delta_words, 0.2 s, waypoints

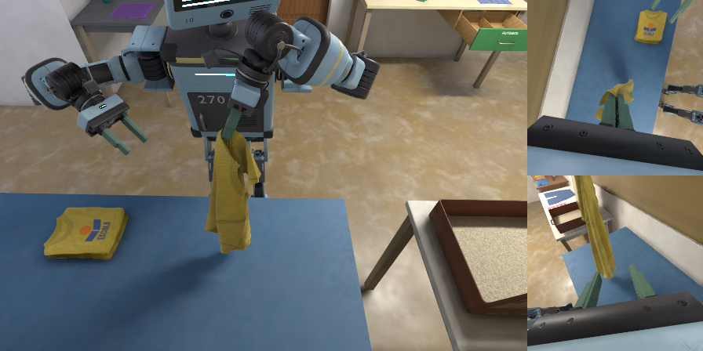R -322 533 565, 70 56 -44, -45 -14 -88, 50. L -75 439 501, -41 88 -24, 0 26 97, 2. Base. Camera 1000, 0 76 65, 100 0 0

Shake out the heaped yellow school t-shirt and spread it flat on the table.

R right 4 down 19 away 11 tipaway 1 cw 5 tipright 7 L right 16 up 12 near 1 tipnear 2 cw 4 tipright 7 close 2 B499500500
